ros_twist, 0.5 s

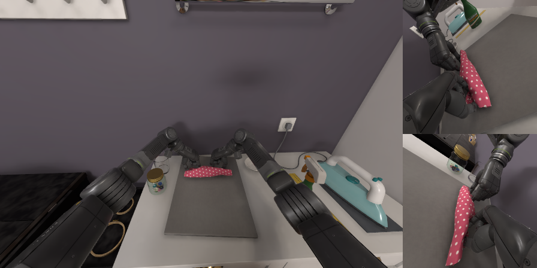R 645 -59 246, 0 -1 -100, 24 97 -1, 13, tips 15 27 124, 15 67 125, 6 43 74, -10 41 65, -21 39 59. L 637 77 241, 0 0 -100, -8 100 0, 14, tips 15 -28 124, 15 -70 124, 7 -43 74, -10 -40 66, -21 -39 59. Base. Camera 123 4 745, 87 4 -49, 4 -100 0

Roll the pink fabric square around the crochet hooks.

right_twist: {linear: {x: 0.016, y: 0.001, z: 0.037}, angular: {x: 0.00, y: 0.00, z: 0.00}}
right_gripper: {position: 0.013}
right_thumb: {thumb_x: 0.000, thumb_y: 0.000, thumb_z: 0.000}
right_index: {index_x: 0.000, index_y: 0.000, index_z: 0.000}
right_middle: {middle_x: 0.000, middle_y: 0.000, middle_z: 0.000}
right_ring: {ring_x: 0.000, ring_y: -0.002, ring_z: 0.002}
right_little: {little_x: -0.001, little_y: 0.000, little_z: 0.002}
left_twist: {linear: {x: 0.018, y: 0.001, z: 0.036}, angular: {x: 0.00, y: 0.00, z: 0.00}}
left_gripper: {position: 0.000}
left_thumb: {thumb_x: 0.001, thumb_y: -0.018, thumb_z: -0.004}
left_index: {index_x: 0.003, index_y: 0.022, index_z: -0.003}
left_middle: {middle_x: 0.000, middle_y: -0.001, middle_z: -0.010}
left_ring: {ring_x: 0.000, ring_y: 0.000, ring_z: -0.013}
left_little: {little_x: 0.002, little_y: 0.000, little_z: -0.009}
cmd_vel: {linear: {x: 0.000, y: 0.000}, angular: {z: 0.000}}
